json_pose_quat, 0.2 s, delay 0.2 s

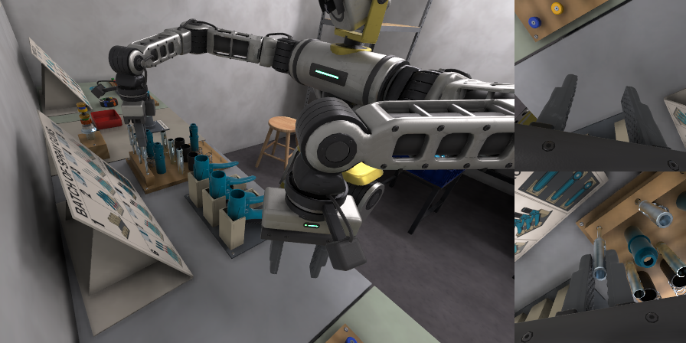R 519 -264 146, 0 0 -100, -38 -92 0, 13. L 469 290 184, 0 0 -100, 76 -65 0, 48. Base. Camera 672 426 497, -54 -63 -56, -80 60 8
{"right": {"position": [0.519, -0.264, 0.146], "rotation": [0.001, 0.981, -0.196, -0.002], "gripper": 0.013}, "left": {"position": [0.469, 0.290, 0.184], "rotation": [0.000, 0.908, 0.420, -0.001], "gripper": 0.048}, "base": [0.000, 0.000, 0.000]}

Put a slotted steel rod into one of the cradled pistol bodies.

{"right": {"position": [0.504, -0.216, 0.213], "gripper": 0.007}}
